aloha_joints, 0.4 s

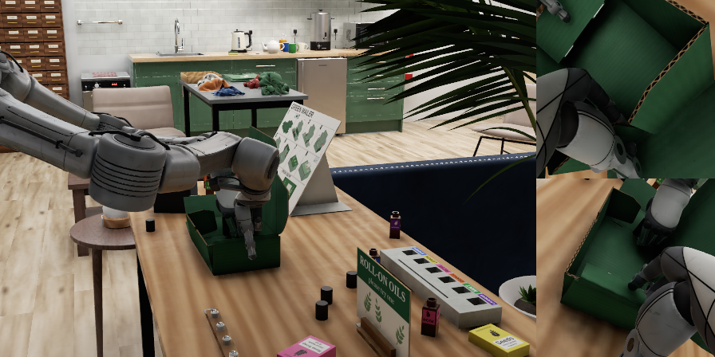R joints 57 51 -63 98 91 -56 -32, 634 -153 72, -1 -5 -100, 13 99 -5, 73, tips 9 -10 133, 17 110 135, 7 47 80, -11 43 71. L joints 47 33 -53 92 61 -66 -37, 665 101 5, 21 22 -95, -5 98 21, 0, tips 18 -39 122, 21 -53 120, 7 -49 68, -11 -47 60. Torso joints 722. Base. Camera 330 -1429 571, 26 93 -26, 96 -27 -1
[0.817, 0.584, -0.929, 1.602, 1.066, -1.158, -0.640, 0.00, 0.018, -0.039, 0.122, 0.021, -0.053, 0.120, 0.007, -0.049, 0.068, -0.011, -0.047, 0.060, 0.998, 0.898, -1.101, 1.718, 1.591, -0.975, -0.565, 0.70, 0.009, -0.010, 0.133, 0.017, 0.110, 0.135, 0.007, 0.047, 0.080, -0.011, 0.043, 0.071, 0.722, 0.000, 0.000, 0.000]

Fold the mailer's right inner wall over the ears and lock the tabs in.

[0.811, 0.578, -0.934, 1.580, 1.066, -1.146, -0.654, 0.00, 0.021, -0.066, 0.110, 0.023, -0.038, 0.111, 0.007, -0.049, 0.067, -0.011, -0.047, 0.060, 0.967, 0.928, -1.141, 1.860, 1.288, -0.922, -0.058, 0.70, 0.009, -0.010, 0.133, 0.017, 0.109, 0.135, 0.007, 0.047, 0.080, -0.011, 0.043, 0.071, 0.721, 0.000, 0.000, 0.000]
